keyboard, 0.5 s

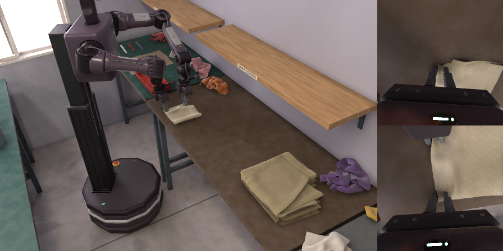R -213 1162 1750, 14 99 -2, 41 -7 -91, 17. L -96 1163 1802, -2 100 -8, 43 -7 -90, 17. Base. Camera 1176, -4 59 80, 100 7 0

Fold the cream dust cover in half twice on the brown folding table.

R> d2 s4 k1 l1 x12 L> d2 s5 k1 x11
